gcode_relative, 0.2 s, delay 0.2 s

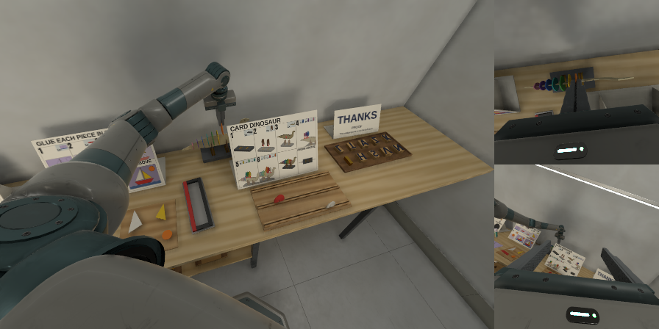R 396 -360 646, 50 86 -7, 85 -48 21, 128. L 732 490 205, 17 17 -97, 71 -71 0, 2. Base. Head 27 49. Camera 124 35 775, 58 30 -76, 46 -89 0

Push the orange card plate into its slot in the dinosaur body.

T2 G91 G1 X0.0 Y0.2 Z-8.0 A0.0 B0.0 C0.0 S0.3
